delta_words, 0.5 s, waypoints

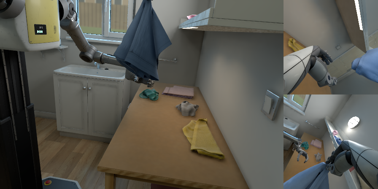R 22 -118 832, 12 98 17, 54 -21 82, 0, tips 17 38 133, 24 51 135, 6 50 135, -11 51 132. L 30 293 1076, -13 0 -99, -99 0 13, 54, tips 13 -16 134, 25 -86 135, 7 -85 135, -11 -86 131. Base. Camera 1363, 3 33 94, 100 -8 0

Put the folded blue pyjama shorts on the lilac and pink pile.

R right 4 up 2 near 1 tipaway 1 cw 13 tipright 1t504530486i495482491m499491494r500500500 L right 0 close 1t500500500m500500500r500500501 B500500500
